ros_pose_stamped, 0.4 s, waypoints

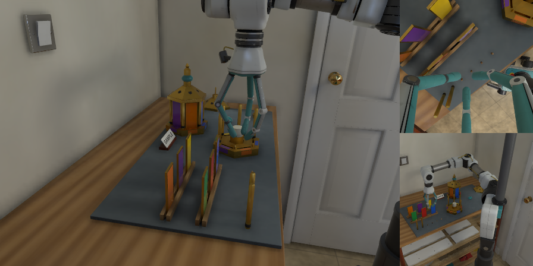R 523 -212 170, 0 -1 -100, -93 36 0, 23, tips 0 -18 199, 15 9 199, -16 9 199. Base. Camera 915 326 441, -42 -82 -38, -89 45 2
pose: {position: {x: 0.5231, y: -0.2125, z: 0.1700}, orientation: {x: 0.565, y: -0.825, z: 0.001, w: 0.002}}
gripper: {position: 0.0234}
thumb: {thumb_x: 0.0000, thumb_y: -0.0180, thumb_z: 0.1991}
index: {index_x: 0.0154, index_y: 0.0092, index_z: 0.1990}
middle: {middle_x: -0.0160, middle_y: 0.0093, middle_z: 0.1990}
base: {forward: 0.0000, left: 0.0000, turn_left: 0.000}

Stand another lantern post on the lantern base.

pose: {position: {x: 0.5529, y: -0.1267, z: 0.1489}, orientation: {x: 0.603, y: -0.798, z: 0.001, w: -0.002}}
gripper: {position: 0.0235}
thumb: {thumb_x: 0.0000, thumb_y: -0.0177, thumb_z: 0.1991}
index: {index_x: 0.0158, index_y: 0.0093, index_z: 0.1991}
middle: {middle_x: -0.0162, middle_y: 0.0094, middle_z: 0.1989}
base: {forward: -0.0001, left: 0.0000, turn_left: 0.000}
